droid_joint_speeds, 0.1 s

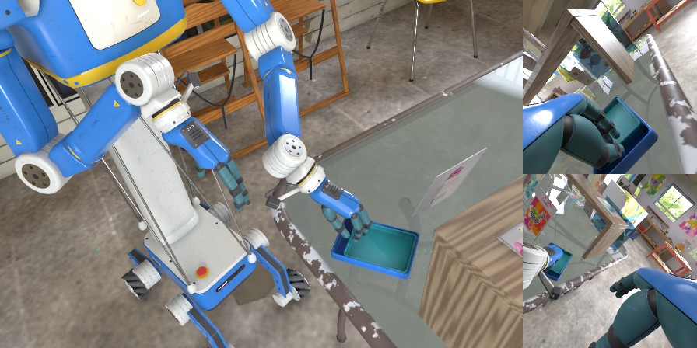R joints 4 8 -31 130 -11 -98 30, 436 -74 247, 0 0 -100, 100 0 0, 96, tips 15 -12 123, 21 106 124, 4 106 125. L joints 20 18 -49 76 155 58 -98, 579 114 29, 24 7 -97, -94 -25 -25, 8, tips 16 -34 124, 21 -58 126, 5 -57 126. Torso joints 722. Base. Camera 918 -336 782, -58 43 -70, 70 70 -15

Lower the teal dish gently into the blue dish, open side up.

[0.01, 0.00, 0.00, 0.00, 0.00, -0.01, 0.00, 0.00, 0.000, 0.000, 0.000, 0.000, 0.000, 0.000, 0.000, 0.000, 0.000, -0.09, 0.03, 0.17, 0.38, 0.07, 0.20, -0.30, 0.91, -0.001, -0.011, 0.000, 0.000, 0.000, 0.000, 0.000, -0.018, 0.000, -0.003, 0.000, 0.000, 0.00]
